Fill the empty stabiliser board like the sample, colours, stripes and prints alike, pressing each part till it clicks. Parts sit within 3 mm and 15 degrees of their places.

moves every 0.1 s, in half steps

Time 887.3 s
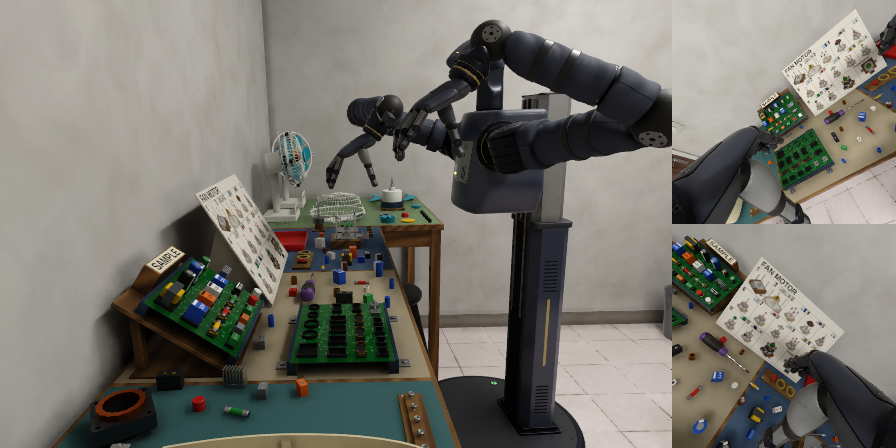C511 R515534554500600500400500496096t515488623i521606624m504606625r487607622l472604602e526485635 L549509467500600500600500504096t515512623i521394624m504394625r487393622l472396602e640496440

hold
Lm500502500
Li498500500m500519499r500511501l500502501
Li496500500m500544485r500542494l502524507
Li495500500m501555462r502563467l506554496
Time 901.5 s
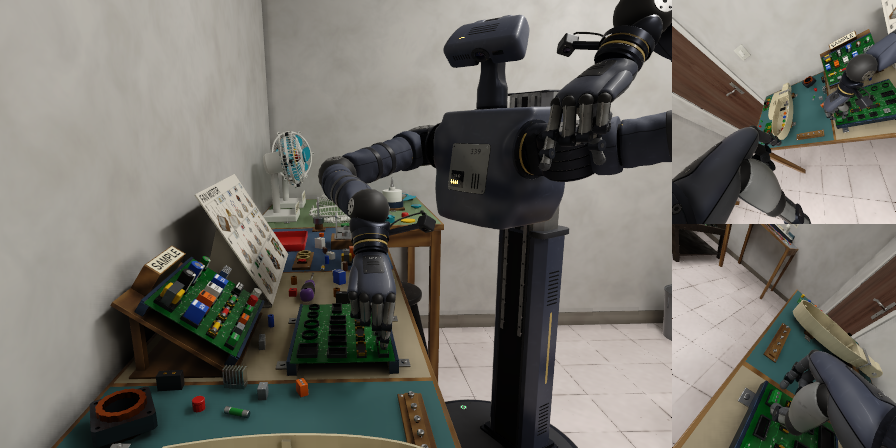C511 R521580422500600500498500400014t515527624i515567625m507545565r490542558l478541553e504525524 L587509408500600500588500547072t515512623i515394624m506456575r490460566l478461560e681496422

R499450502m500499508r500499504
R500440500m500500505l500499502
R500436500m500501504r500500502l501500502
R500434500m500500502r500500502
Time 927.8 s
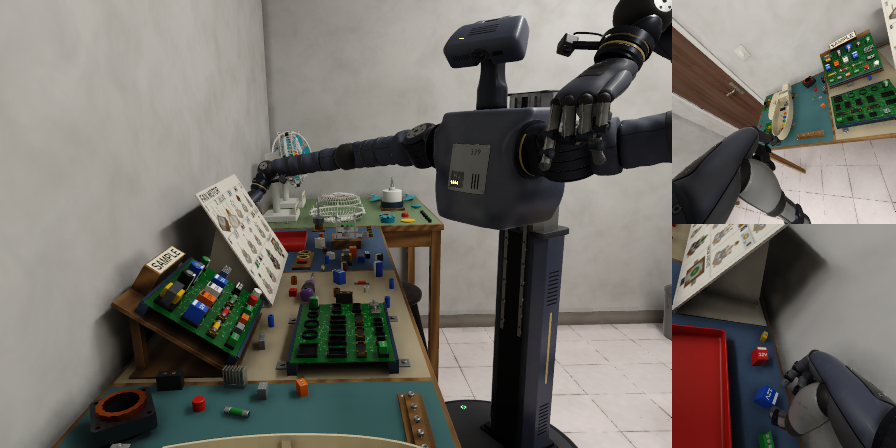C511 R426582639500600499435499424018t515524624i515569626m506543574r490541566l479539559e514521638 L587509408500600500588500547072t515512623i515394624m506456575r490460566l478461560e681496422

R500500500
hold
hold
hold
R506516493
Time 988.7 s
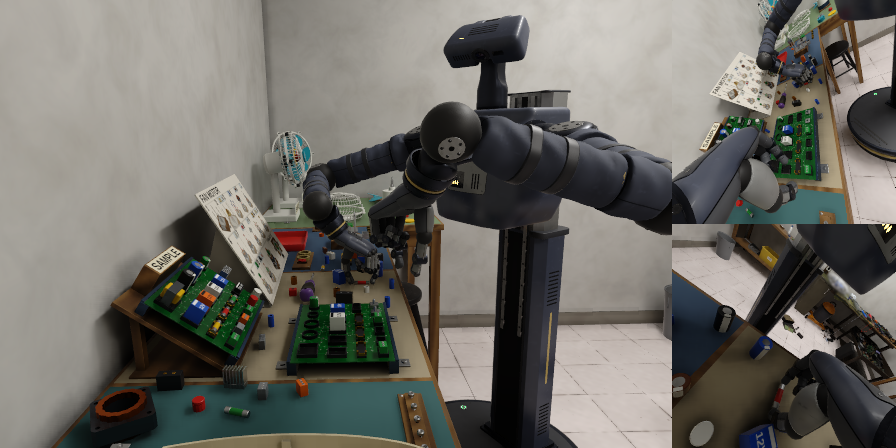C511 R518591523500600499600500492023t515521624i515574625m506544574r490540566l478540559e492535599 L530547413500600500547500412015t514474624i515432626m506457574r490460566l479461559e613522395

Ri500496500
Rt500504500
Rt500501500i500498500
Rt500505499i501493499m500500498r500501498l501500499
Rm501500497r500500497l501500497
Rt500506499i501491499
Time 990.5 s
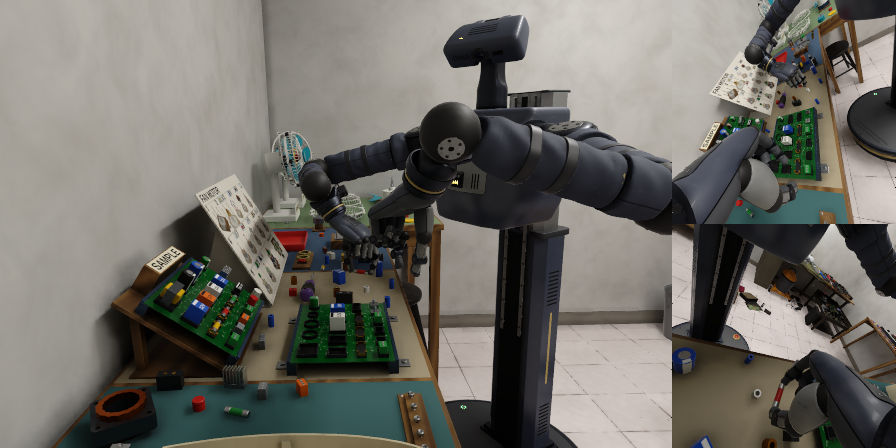C511 R517578505500600501589500454020t515523624i515572625m506545565r490542558l478541553e489530591 L530547413500600500547500412015t514474624i515432626m506457574r490460566l479461559e613522395

R494490426498536501500
R494494426500536500500
R494496426500536500500
R494498426498536501500
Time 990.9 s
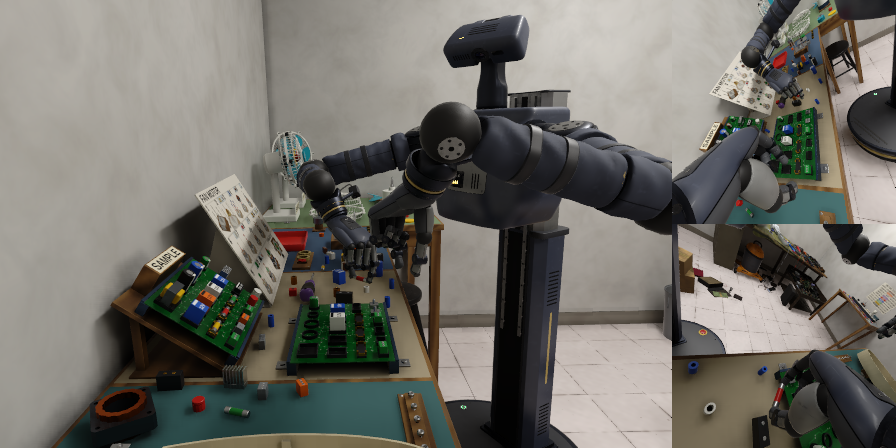C511 R515577486500600501570500429020t515523624i515572625m506545565r490542558l478541553e487530580 L530547413500600500547500412015t514474624i515432626m506457574r490460566l479461559e613522395

R494498426498536501500
R496500426500536500500
R494500426500536500500e500488442
R495500424499536502500
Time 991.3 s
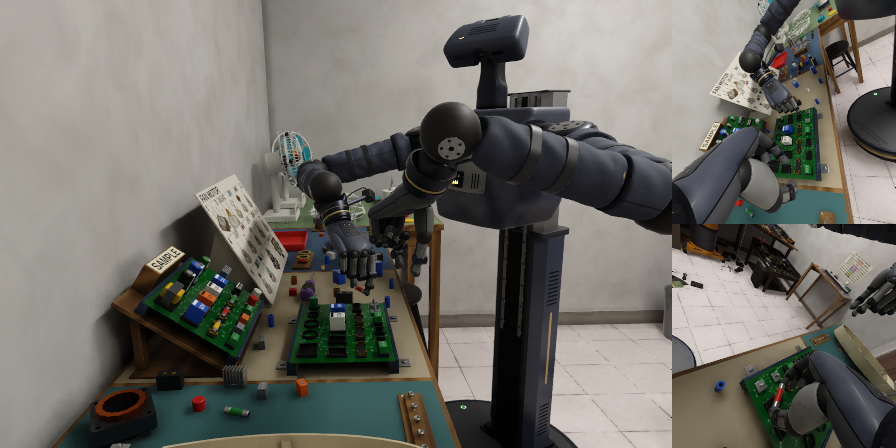C511 R514577471500600501551500414020t515523624i515572625m506545565r490542558l478541553e487529568 L530547413500600500547500412015t514474624i515432626m506457574r490460566l479461559e613522395

R494502426498536501500
R496504426498536501500
R494504426499536502500
R494504426500536500500
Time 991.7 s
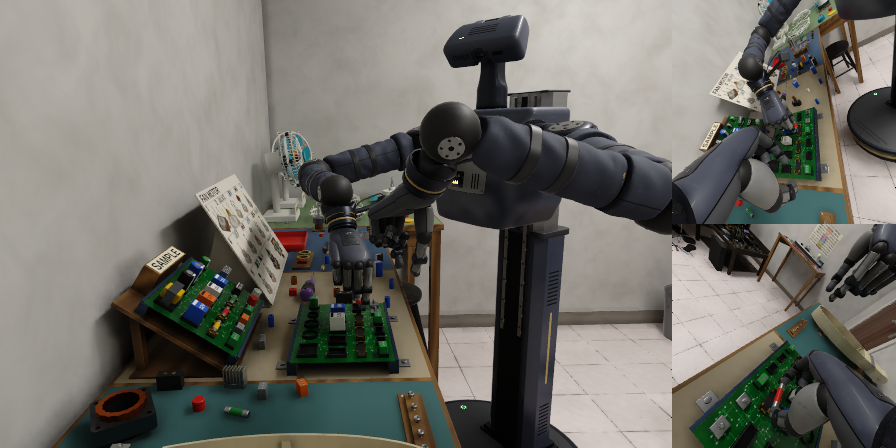C511 R513577452500600500522500402020t515523624i515572625m506545565r490542558l478541553e489528555 L530547413500600500547500412015t514474624i515432626m506457574r490460566l479461559e613522395

R495508430500534500500
R497512439499530502500
R498516458499524502500
R497516474500518500500
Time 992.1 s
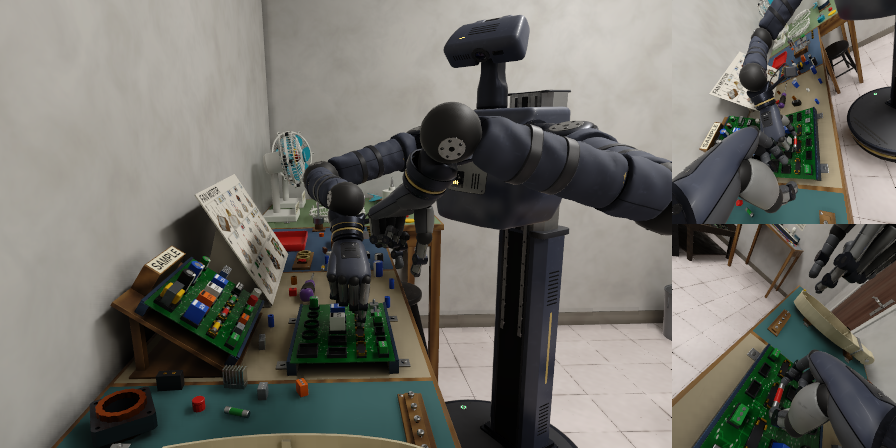C511 R513580440500600501501501400020t515523624i515572625m506545565r490542558l478541553e494529543 L530547413500600500547500412015t514474624i515432626m506457574r490460566l479461559e613522395

R498510487
R501502498498502501500
R499500502
hold
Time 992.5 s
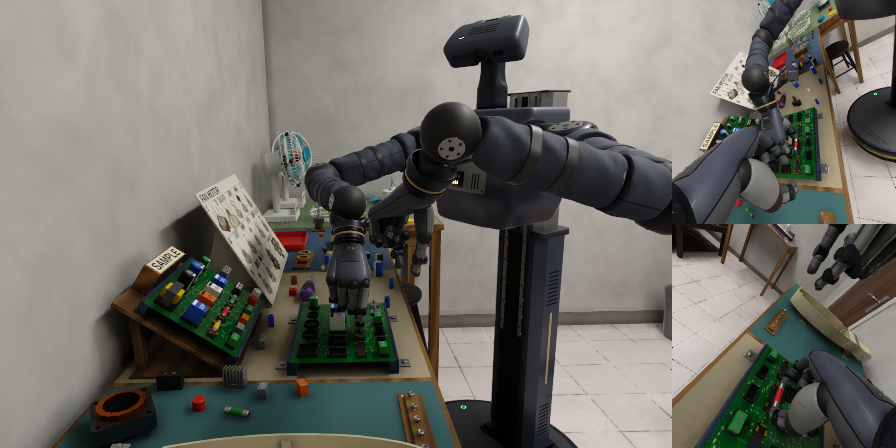C511 R512581439500600500498500400020t515523624i515572625m506545565r490542558l478541553e495530542 L530547413500600500547500412015t514474624i515432626m506457574r490460566l479461559e613522395

hold
R502502501
R502504501
R502508501
R499510502
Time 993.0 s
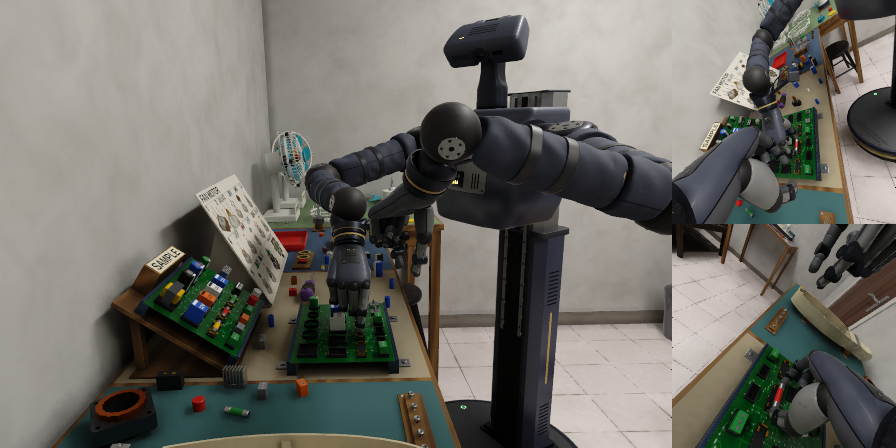C511 R513582439500600500498500400020t515523624i515572625m506545565r490542558l478541553e495530542 L530547413500600500547500412015t514474624i515432626m506457574r490460566l479461559e613522395

R499510502
hold
R500502500
hold
hold
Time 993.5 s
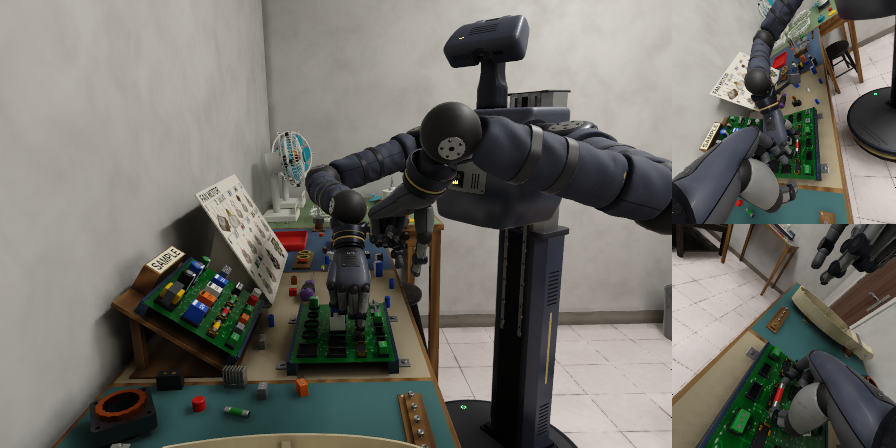C511 R512583439500600500498500400020t515523624i515572625m506545565r490542558l478541553e495531542 L530547413500600500547500412015t514474624i515432626m506457574r490460566l479461559e613522395

Rt500503499i500496499
Rt501500500i500500501
Rt500499500i500502500
Rt500497500i500503500
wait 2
R500494500t500498500m500499504r500500502l500499502e499492498
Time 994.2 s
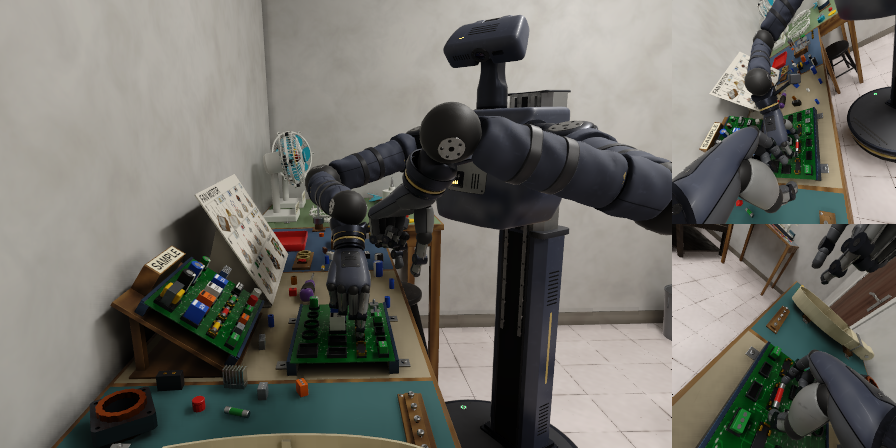C511 R512583439500600500498500400025t515520624i515575626m506545565r490542558l478541553e495531542 L530547413500600500547500412015t514474624i515432626m506457574r490460566l479461559e613522395

R500484500m500499507l501498503e497484497
R500478500m500499507r500499506l501498503
R501482498m500500505l501498503
R499490498t500508500i500491500m500500503r500499505l500500504
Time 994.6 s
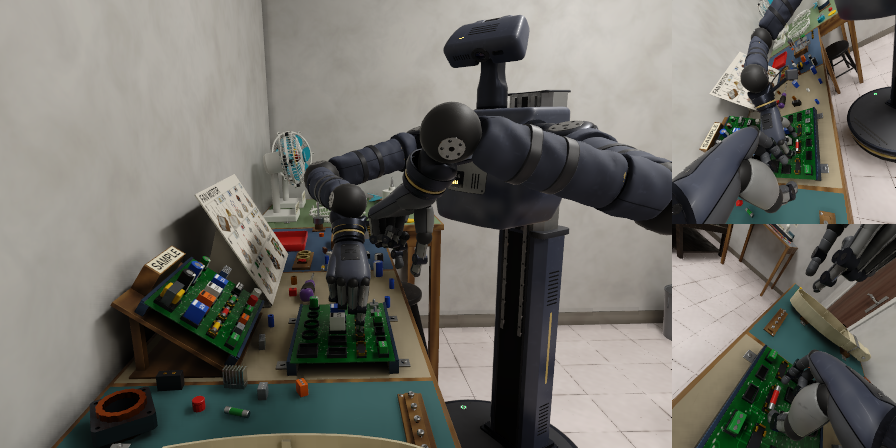C511 R512580439500600500498500400026t515519624i515576626m506543572r490540563l479539556e494528542 L530547413500600500547500412015t514474624i515432626m506457574r490460566l479461559e613522395

Rt500502500i500497500
R500502500t500507499i501493499m500500499r501500500l500501500
Rt500503500i500494500m500500501r500500501l500500501
Ri500495500
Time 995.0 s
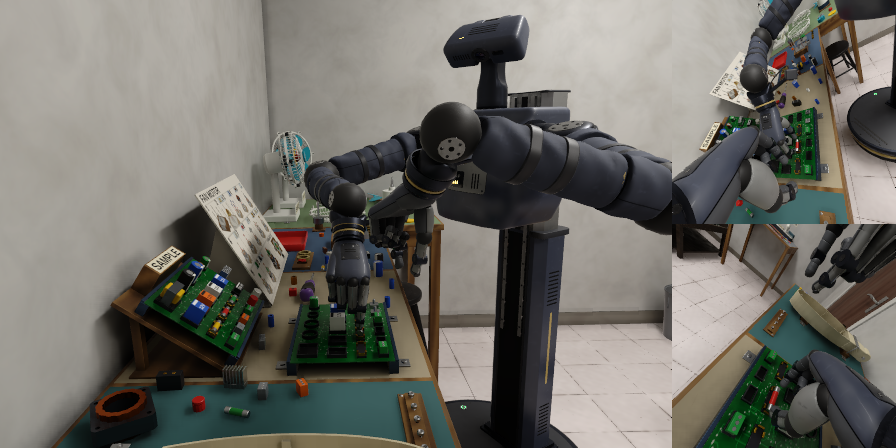C511 R512580439500600500498500400016t515525624i516568625m506543573r490540565l478539558e494528541 L530547413500600500547500412015t514474624i515432626m506457574r490460566l479461559e613522395

R499502502t500502500i500496500
Rt500503500i500498500
R500502500l501500500
R500506500t500499500i500499500
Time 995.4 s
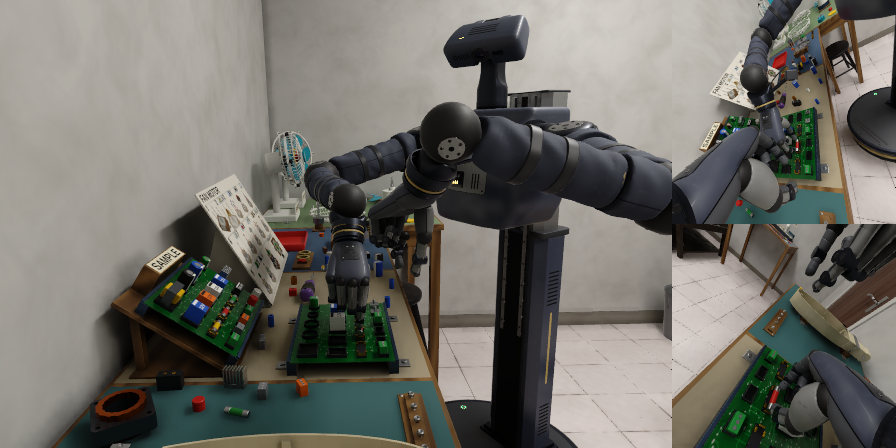C511 R512580439500600500498500400012t516527624i515565625m507543574r490540566l478539560e494529541 L530547413500600500547500412015t514474624i515432626m506457574r490460566l479461559e613522395

R502510501t500504499i501494498m500500498r500500499l501500499
R499520502t500502501i500499500m499500500r501500500l500501500
R499536504t500502500i500496499r500500499
R500540506t500506499i500493499m500500497r500500497l500501498
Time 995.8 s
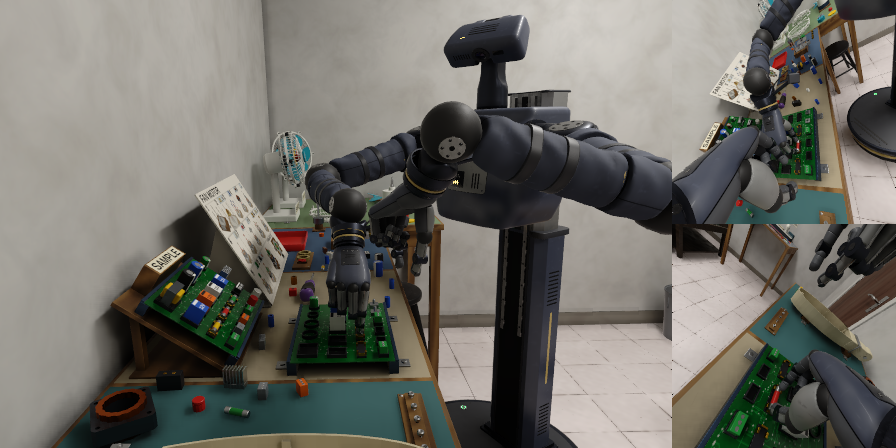C511 R512582439500600499498499400010t515528624i515563625m506543574r490540566l479539559e495530542 L530547413500600500547500412015t514474624i515432626m506457574r490460566l479461559e613522395

R498536506i501493498
Rr500500497
Rm500500497r500500497l501500498
R498536506
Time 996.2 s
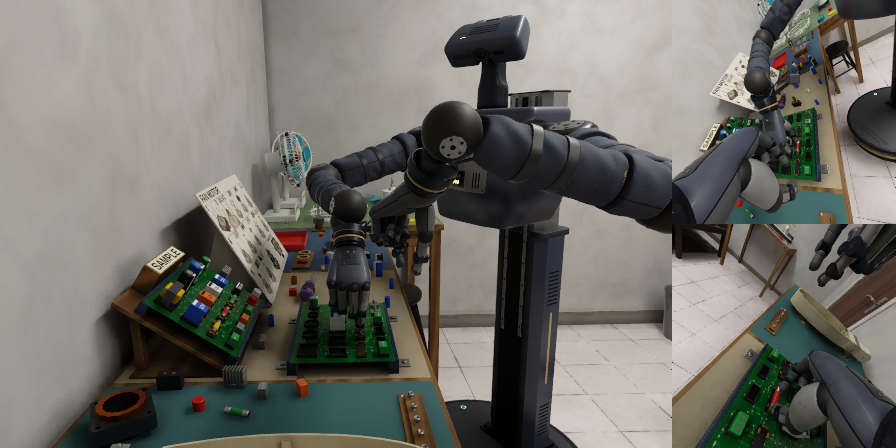C511 R512582439499600498498498400010t515528624i515564625m506543570r490540562l479540557e495531542 L530547413500600500547500412015t514474624i515432626m506457574r490460566l479461559e613522395

R498524506t501505499i501494499
R499502502t501502500i501497500m500500502r500500501l500500501
R499486510504498499500t500499500i500501500r500500502
R500480529502490499500t500498501i500502500l500500503
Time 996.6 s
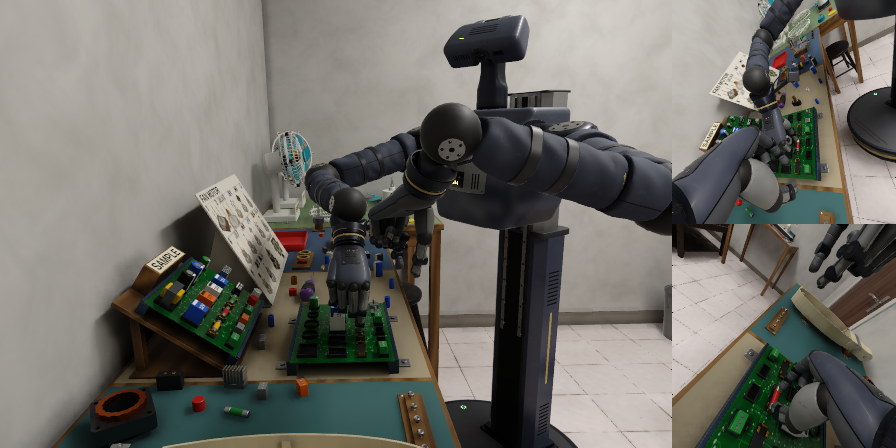C511 R512582440500600500499500400009t515530624i516564625m506543570r490540562l479540556e494530542 L530547412500600500547500412015t514474624i515432626m506457574r490460566l479461559e613522395

R502482559500482500500t500494501i499506500m500500502r500500502l500500502
R503488584498474499500m500500502r500500502l500500502e472492575
R502496596501468498500t500497500i500503500m500500502r500500502e473490588
R502500602501466498500m500500502r500500502l500499501
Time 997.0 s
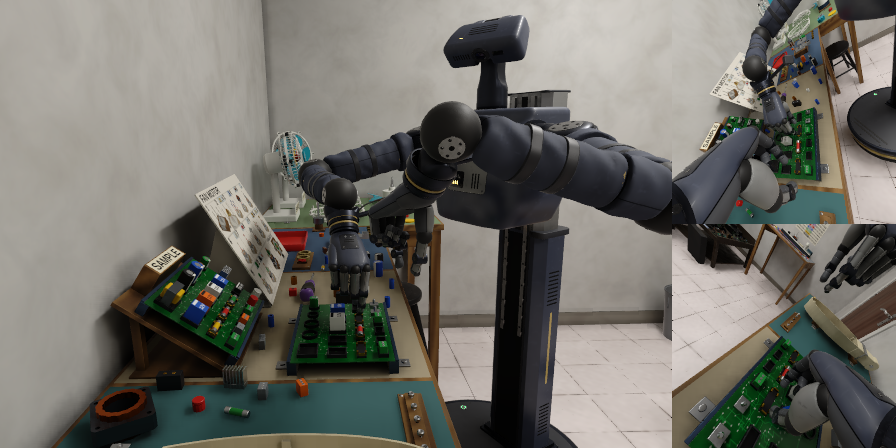C511 R513579454500600500514500401017t515525625i515569625m506543572r490540564l479540559e489528557 L530547413500600500547500412015t514474624i515432626m506457574r490460566l479461559e613522395

R503500605500466500500
R503500605500466500500
R503498605501466498500
R503500605502466499500
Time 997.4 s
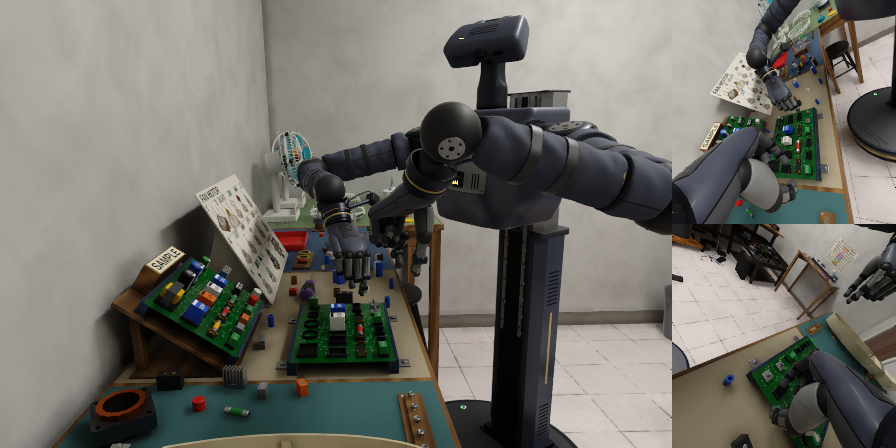C511 R513579480500600499542499409017t515524625i515570625m506543574r490540566l478539560e487529579 L530547413500600500547500412015t514474624i515432626m506457574r490460566l479461559e613522395

R501502604502464499500
R502500602501464498500
R503500605500466500500e518490582
R503500605502466501500e521484581
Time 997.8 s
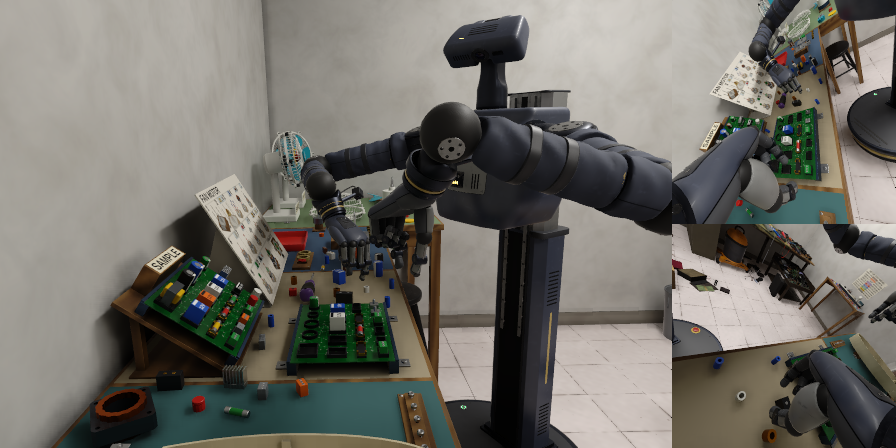C511 R513579503500600499564500423017t515524625i515570625m506543574r490540566l478539560e490528598 L530547413500600500547500412015t514474624i515432626m506457574r490460566l479461559e613522395

R501500604502466499500
R501500604501466498500
R501500604501466498500
R503500605502464501500
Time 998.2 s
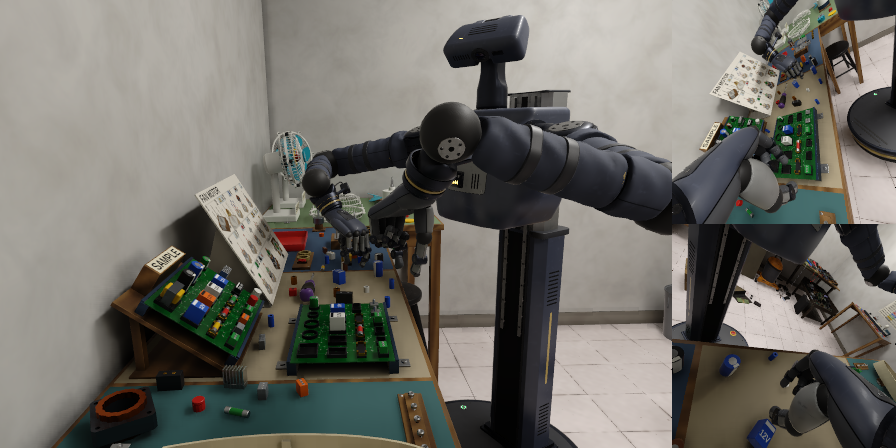C511 R514579526500600499582500442017t515524625i515570625m506543574r490540566l478539560e497525616 L530547413500600500547500412015t514474624i515432626m506457574r490460566l479461559e613522395

R503500605502464501500
R501500604502466499500
R501500604502466499500
R501502604500466500500
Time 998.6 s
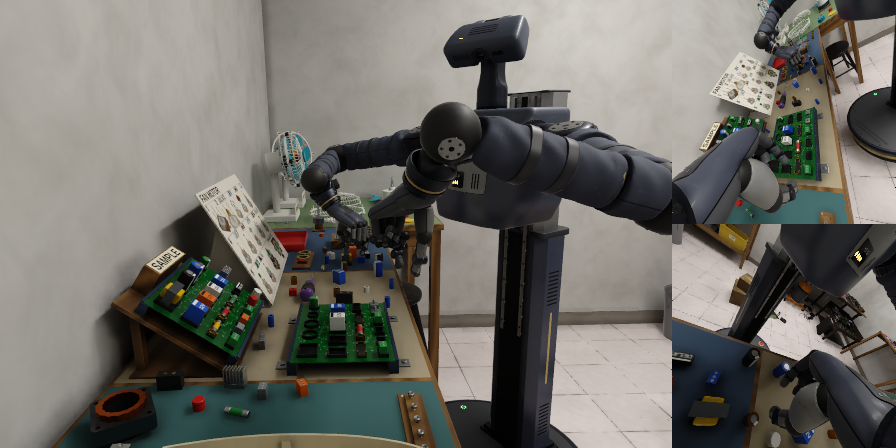C511 R514579549500600500594500465017t515524625i515570625m506543574r490540566l478539559e506522630 L530547413500600500547500412015t514474624i515432626m506457574r490460566l479461559e613522395

R503504605500466500500
R503504605502464499500
R501504598502466499500
R501506585502472501500
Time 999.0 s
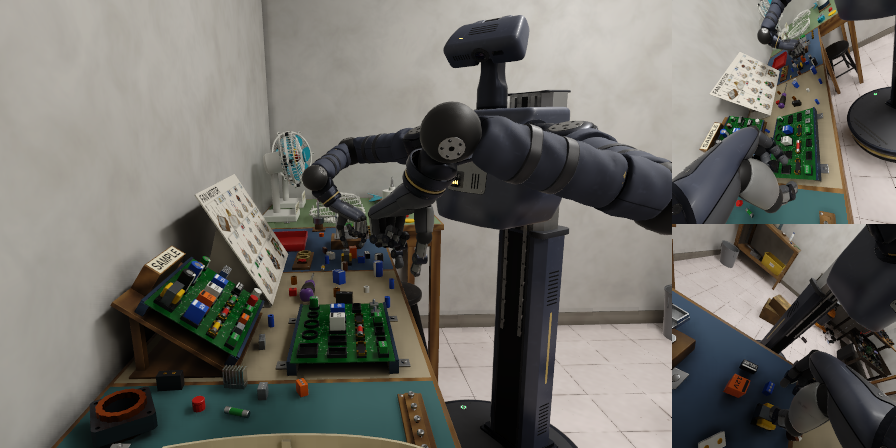C511 R515580572500600499600500491017t515524625i515570625m506543574r490540566l478539559e517516641 L530547413500600500547500412015t514474624i515432626m506457574r490460566l479461559e613522395

R500508566502478501500
R501510548502484501500
R500510529502490501500
hold
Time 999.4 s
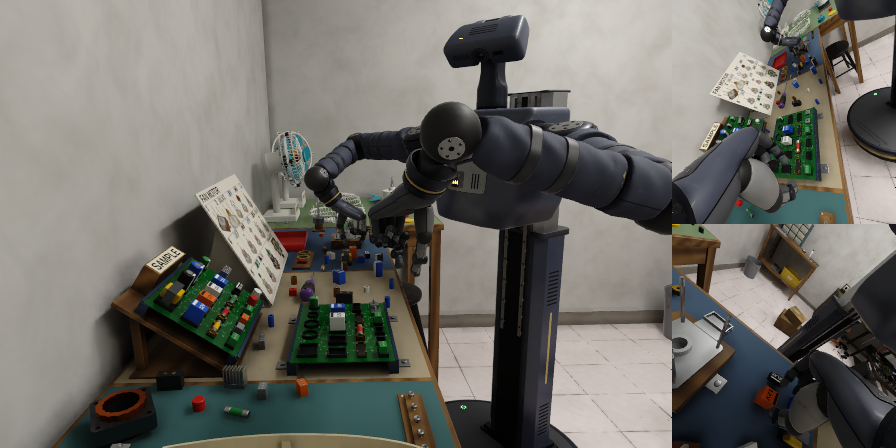C511 R515582583499600500600501504017t515524625i515570625m506543574r490540566l478539559e523513645 L530547413500600500547500412015t514474624i515432626m506457574r490460566l479461559e613522395

hold
hold
R501516504501502498500
R500530508499504498500t500505500i500496500
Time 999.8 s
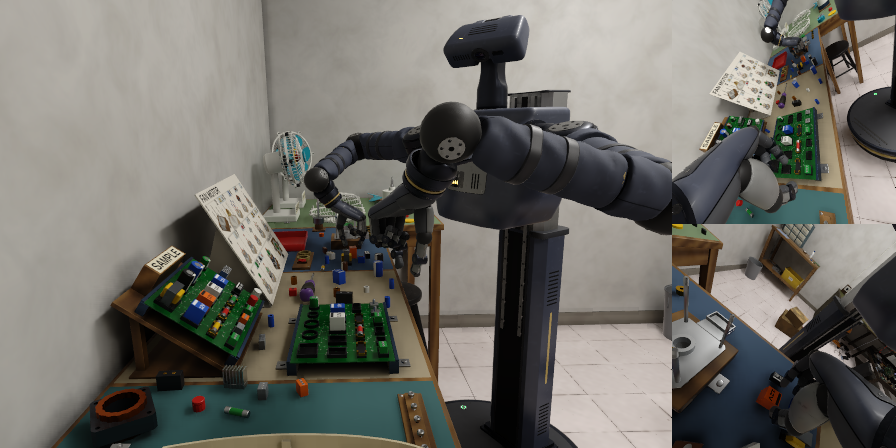C511 R515582583500600500600500504017t515524625i515570625m506543574r490540566l478539559e523514645 L530547413500600500547500412015t514474624i515432626m506457574r490460566l479461559e613522395

R500526506498504499500t500506500i500495500
R499512502i500495500
R500504500t500505500i500495500
Rt500504500i500495500
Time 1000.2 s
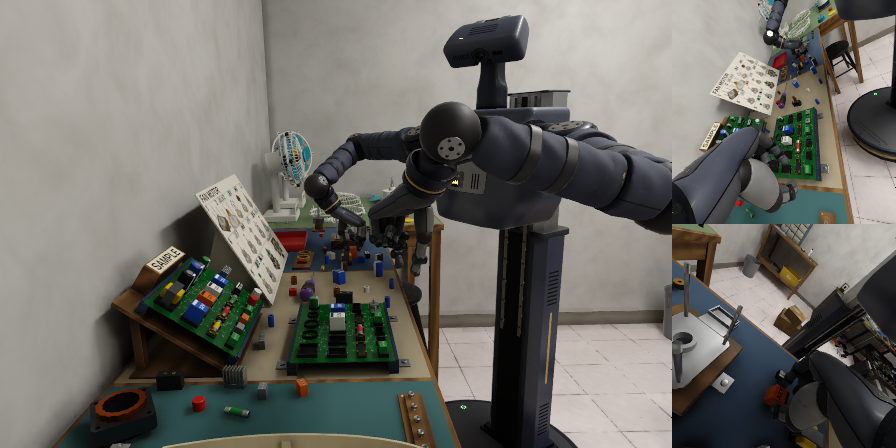C511 R515587584500600500600500502009t515530625i515564626m507543574r490540566l478539559e523514645 L530547413500600500547500412015t514474624i515432626m506457574r490460566l479461559e613522395

Rt500501500i500499500
Rt500505498i500494498m500500499r500501499
R500498500t501510497i502490497m500500497r500500497l501500497
R501480498500506500500t501511496i502489496
R500458492500512500500t501511497m500500497r500500497
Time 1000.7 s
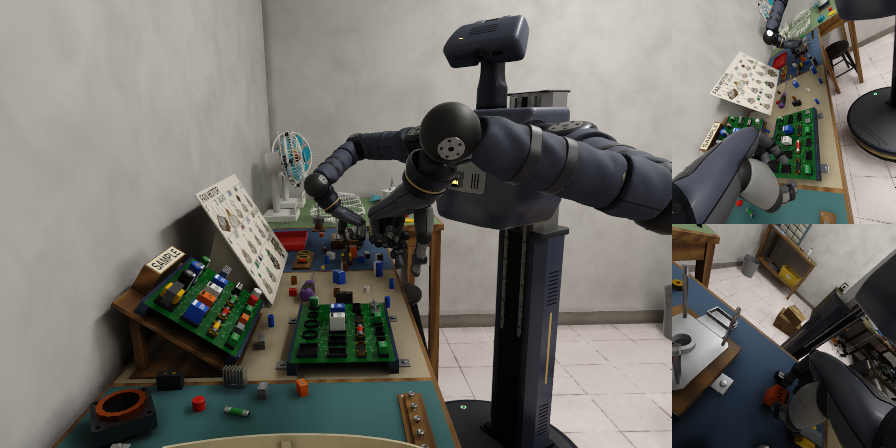C511 R515585584500600499600500500007t515531624i516563625m507544572r490540563l479539557e524513646 L530547413500600500547500412015t514474624i515432626m506457574r490460566l479461559e613522395

R498442472500518500500t501510497i501490497m500500497r500500497l501501497
R495432451500524500500i501491498m500500497r500500497
R494438427500528500500t501509498m500500497r500500497
R490452410500530500500m500500497r500500497l500500498
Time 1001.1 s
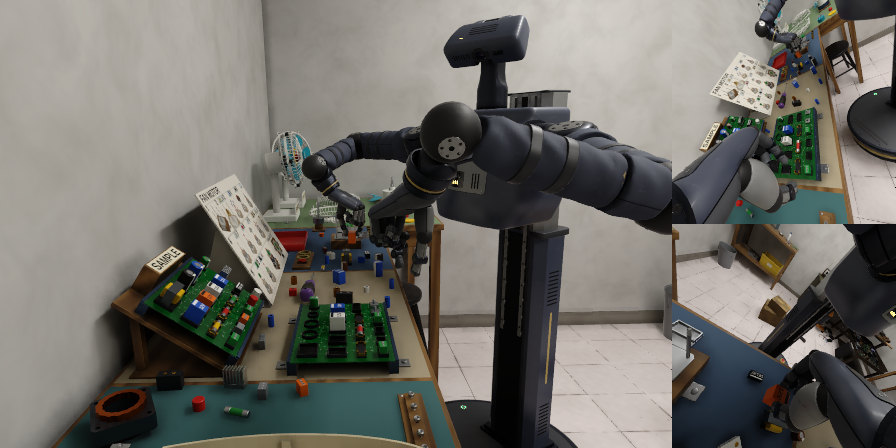C511 R514571574500600500598500482007t515531624i516563625m507544568r491540560l479540554e521513644 L530547413500600500547500412015t514474624i515432626m506457574r490460566l479461559e613522395

R489468399500530500500m500500497l500500498e440516456
R490480395501530498500m500500497r499501498l500500498e436514446
R490488395500530500500e439510443
R491496393500530500500i501492498m500501498l500501499
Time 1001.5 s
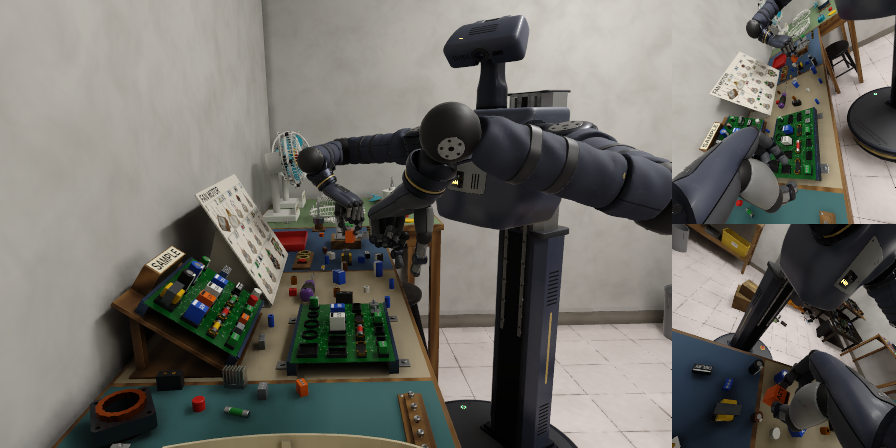C511 R512566551500600500592500460007t515531624i516563625m507544565r490540558l479540552e508517632 L530547413500600500547500412015t514474624i515432626m506457574r490460566l479461559e613522395

R491498393498530499500
R489500393498532501500r500501499l500501499
R489502393499532502500
R489502393499530502500
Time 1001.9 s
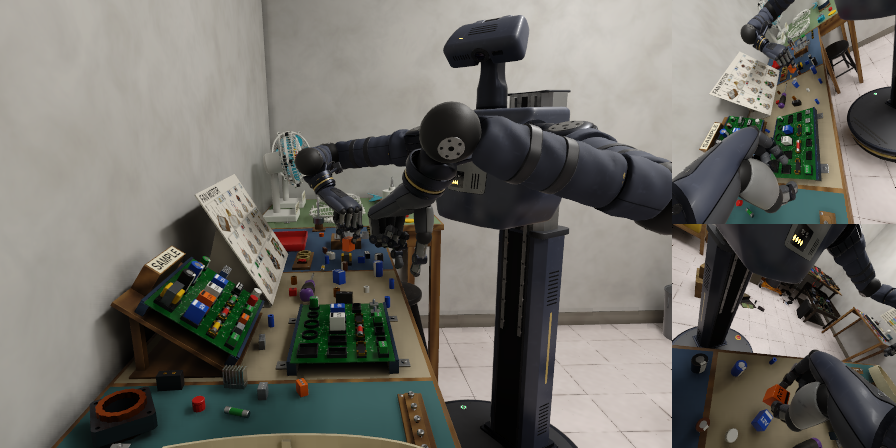C511 R510566527501600501580500440007t515532624i516563626m507545563r490541557l478541551e496520616 L530547413500600500547500412015t514474624i515432626m506457574r490460566l479461559e613522395

R489502393498530501500i501491497m500500499r500502499
R489502393498530501500e467500420
R489502393499530502500
R489500393499530502500
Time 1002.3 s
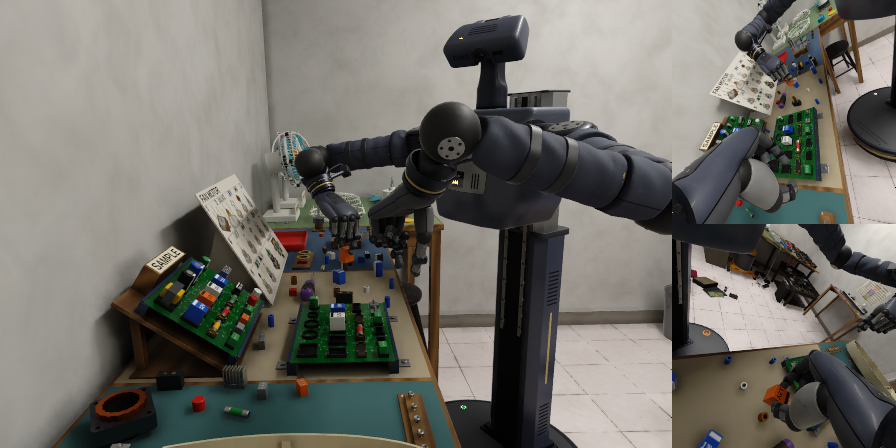C511 R508566503500600501564500424007t515531624i515563625m507545562r490543556l478541551e488521598 L530547413500600500547500412015t514474624i515432626m506457574r490460566l479461559e613522395

R489502393498532501500
R489502393498532501500
R489502393498530501500e490488410
R489502393499530502500e495484407
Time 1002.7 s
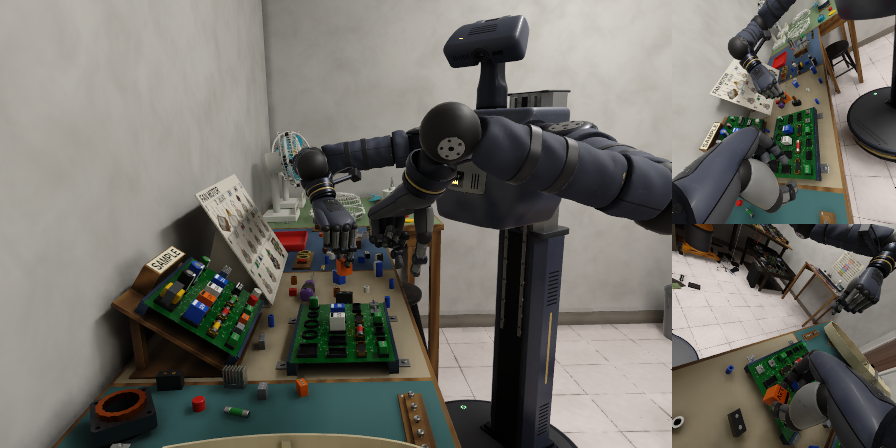C511 R506566479501600500545500411007t515531624i515563625m507545562r490543556l478541551e485520578 L530547413500600500547500412015t514474624i515432626m506457574r490460566l479461559e613522395

R487502392499530502500 Le504494499
R487502392499530502500
R487502392499532504500
R488504395499532504500
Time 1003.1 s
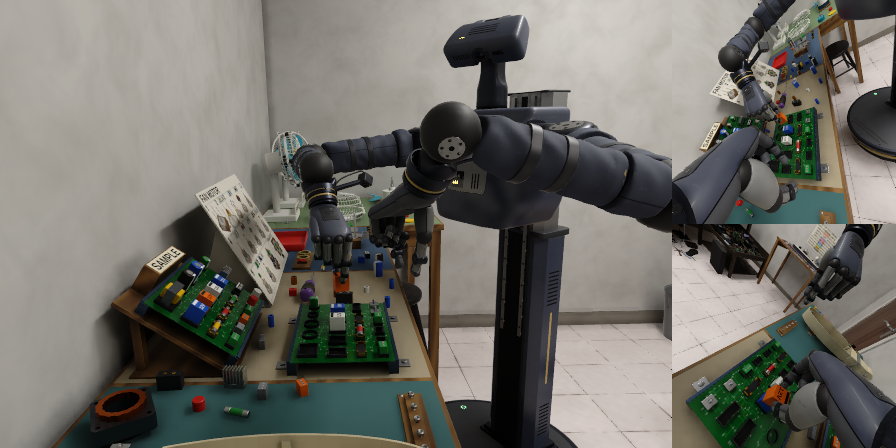C511 R504566455501600501523501403007t515531624i515563625m507545562r490543556l478541551e487518557 L530547413500600500547500412015t514474624i515432626m506457574r490460566l479461559e613521395

R488510397498530501500
R488520403498528501500
R490536433499524502500
R493548465499518502500
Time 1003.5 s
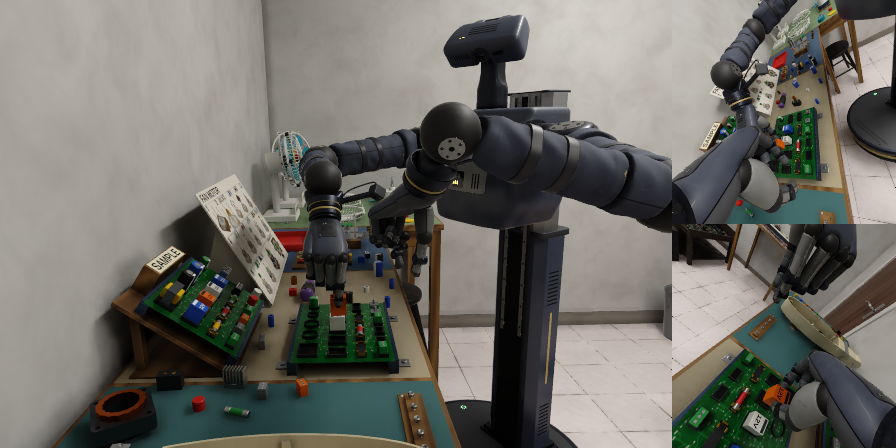C511 R503568436501600500504500400007t515531624i515563625m507545562r490543556l478541551e494519539 L530547413500600500547500412015t514474624i515432626m506457574r490460566l479461559e613521395

R495546488e508514486
R496532499499502502500
R498518501
hold
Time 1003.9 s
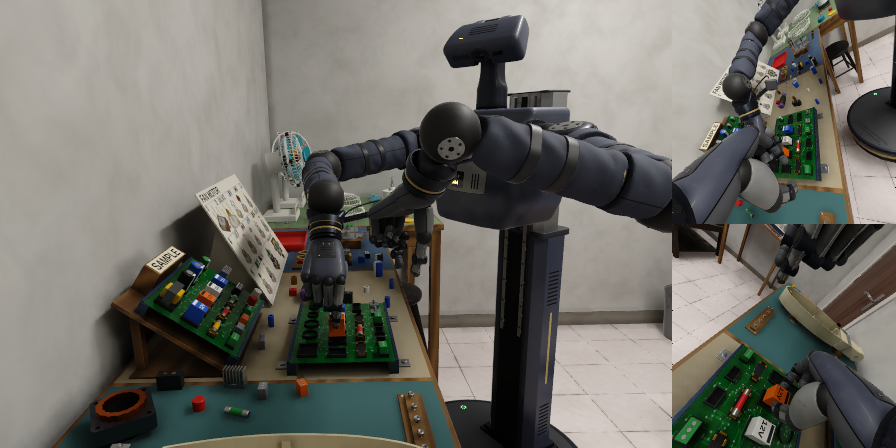C511 R502577433500600500498500400007t515531624i515563625m507545562r490543556l478541551e495522537 L530547413500600500547500412015t514474624i515432626m506457574r490460566l479461559e613521395

hold
hold
hold
hold
R499504502t501517494i503483494m500500502r500500501l500500501
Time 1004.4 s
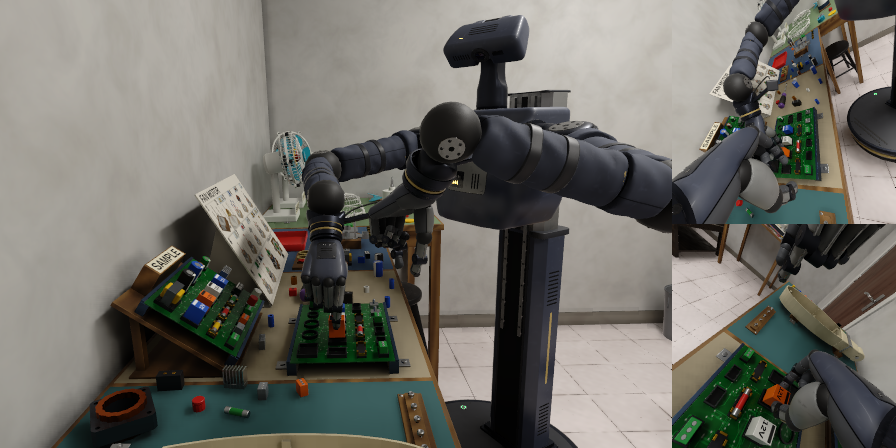C511 R502577433500600500499500400007t515531624i515563625m507545562r490543556l478541551e495522537 L530547413500600500547500412015t514474624i515432626m506457574r490460566l479461559e613521395

R499510502499498502500t502528488i505472488
R499510502t504535484i507466483m500500501
R500508500500500500500t504534484
R500512500500504500500m500500499r500500499l500500499
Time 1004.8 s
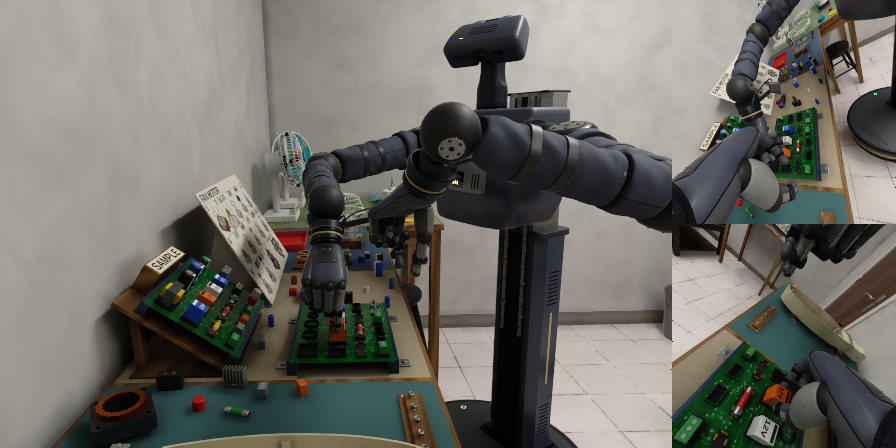C511 R502579433499600500499500400005t515533624i515562625m507545564r490543557l478541552e496523537 L530547413500600500547500412015t514474624i515432626m506457574r490460566l479461559e613521395

R499522502500506500500
R499532504500508500500
R499540504501508498500
R497538503502504499500
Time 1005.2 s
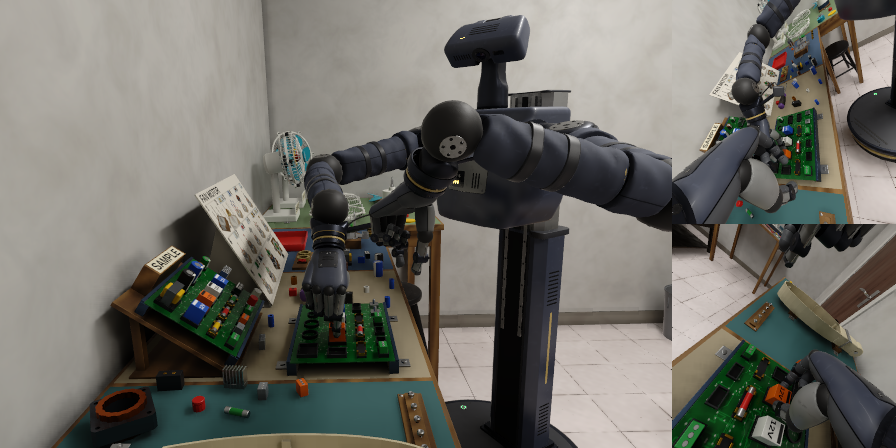C511 R502581433500600498494498400005t514533624i515562625m507545563r490543556l478541551e496524537 L530547413500600500547500412015t514474624i515432626m506457574r490460566l479461559e613521395

hold
hold
R498514501504498499500
R498500499504496499500t504526490i505474489
R498498499502496499500t501509497i501490497
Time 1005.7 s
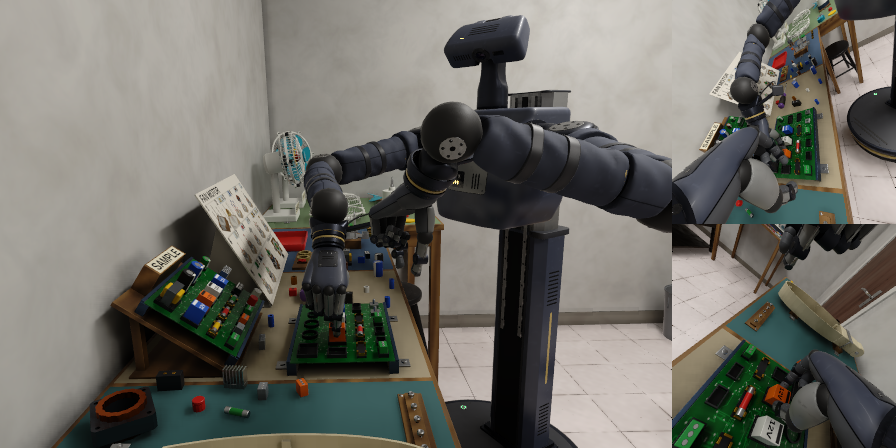C511 R502581433500600500495500400006t514533624i515562625m507545563r490543556l478541551e496524537 L530547413500600500547500412015t514474624i515432626m506457574r490460566l479461559e613521395

Rt499500500i500501500
R498496501t499499500i500502500
R498490499t499498500i500503500
R498482499t500497500i500503500
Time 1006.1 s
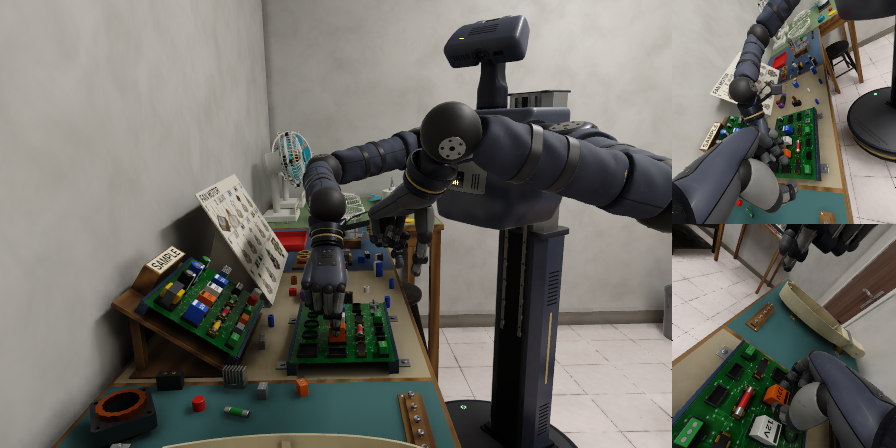C511 R502580433500600500496500400010t514530624i515565625m507545563r490543556l478541551e496524537 L530547413500600500547500412015t514474624i515432626m506457574r490460566l479461559e613521395

R501474502t500497499
R500464506t500497500i500501500m500500501r500500501l500500501
R497456512m500499505r500500503l500500503e490470512
R487450532t501499501m500500506r500499504l500499503
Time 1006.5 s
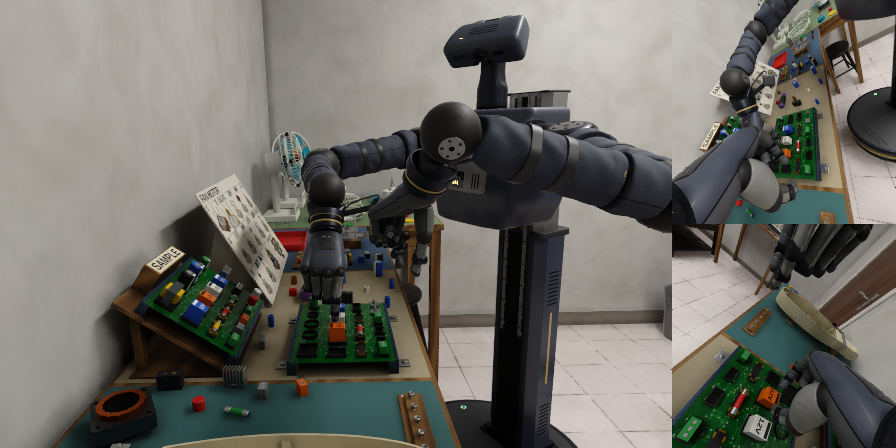C511 R502573435500600500496500400014t514527624i515567625m507544565r490543557l478541552e494519538 L530547413500600500547500412015t514474624i515432626m506457574r490460566l479461559e613521395

R476446554t501499500m499500506r500498507l501498505
R469456572i500501500m499500502l501499503
R465470586m500500502r499500503l500500503
R462484589m500500502r500500502l500500502e477492589
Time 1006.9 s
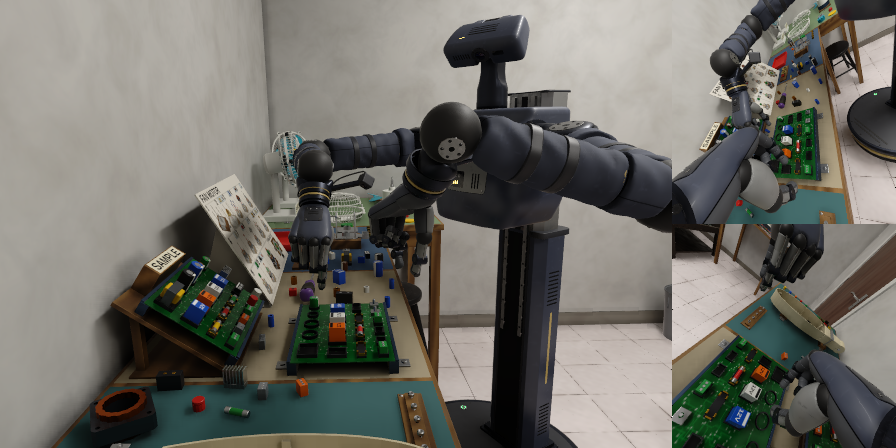C511 R495563450500600499496499400015t515526624i515568625m506544570r490541564l478540557e488515554 L530547413500600500547500412015t514474624i515432626m506457574r490460566l479461559e613521395

R462492591r500500502e482494591
R462496591m500500502l501500501e488498592
R462498591m500500502r500499501l501500501e494498588
R462500589m500500502
